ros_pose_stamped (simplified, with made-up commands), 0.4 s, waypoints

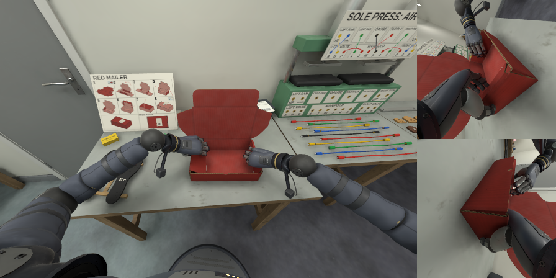R 527 -152 25, 71 2 -71, -3 100 0, 7, tips 13 33 125, 21 54 125, 4 58 124, -12 56 122, -28 55 109. L 502 99 60, 47 -5 -88, -10 99 -11, 46, tips 14 -17 124, 21 -78 125, 4 -78 125, -13 -76 121, -27 -77 109. Base. Head 6 46. Camera 128 9 546, 69 7 -72, 10 -99 0
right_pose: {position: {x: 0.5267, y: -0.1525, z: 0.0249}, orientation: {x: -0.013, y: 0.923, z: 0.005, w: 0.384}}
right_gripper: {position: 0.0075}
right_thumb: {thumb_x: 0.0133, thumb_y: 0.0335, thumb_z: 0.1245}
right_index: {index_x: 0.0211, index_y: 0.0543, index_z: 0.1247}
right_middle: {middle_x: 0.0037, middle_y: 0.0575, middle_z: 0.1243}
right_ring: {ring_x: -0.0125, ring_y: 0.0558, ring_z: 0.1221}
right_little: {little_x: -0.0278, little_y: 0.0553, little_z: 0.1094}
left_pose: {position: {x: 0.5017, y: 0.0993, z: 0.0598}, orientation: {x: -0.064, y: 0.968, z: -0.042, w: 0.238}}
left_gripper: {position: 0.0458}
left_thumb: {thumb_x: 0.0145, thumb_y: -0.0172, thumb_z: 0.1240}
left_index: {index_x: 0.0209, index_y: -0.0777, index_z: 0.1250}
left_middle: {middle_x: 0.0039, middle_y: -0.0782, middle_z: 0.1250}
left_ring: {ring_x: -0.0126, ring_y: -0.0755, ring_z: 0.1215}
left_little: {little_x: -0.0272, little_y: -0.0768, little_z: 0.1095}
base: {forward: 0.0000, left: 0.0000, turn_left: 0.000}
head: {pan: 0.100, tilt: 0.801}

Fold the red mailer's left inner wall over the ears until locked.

right_pose: {position: {x: 0.5281, y: -0.1551, z: 0.0156}, orientation: {x: -0.015, y: 0.919, z: 0.008, w: 0.393}}
right_gripper: {position: 0.0000}
right_thumb: {thumb_x: 0.0153, thumb_y: 0.0415, thumb_z: 0.1225}
right_index: {index_x: 0.0210, index_y: 0.0532, index_z: 0.1244}
right_middle: {middle_x: 0.0037, middle_y: 0.0576, middle_z: 0.1243}
right_ring: {ring_x: -0.0119, ring_y: 0.0539, ring_z: 0.1210}
right_little: {little_x: -0.0284, little_y: 0.0551, little_z: 0.1091}
left_pose: {position: {x: 0.5010, y: 0.1027, z: 0.0477}, orientation: {x: -0.065, y: 0.945, z: -0.025, w: 0.320}}
left_gripper: {position: 0.0277}
left_thumb: {thumb_x: 0.0161, thumb_y: -0.0296, thumb_z: 0.1221}
left_index: {index_x: 0.0209, index_y: -0.0703, index_z: 0.1241}
left_middle: {middle_x: 0.0039, middle_y: -0.0721, middle_z: 0.1240}
left_ring: {ring_x: -0.0126, ring_y: -0.0705, ring_z: 0.1214}
left_little: {little_x: -0.0272, little_y: -0.0734, little_z: 0.1095}
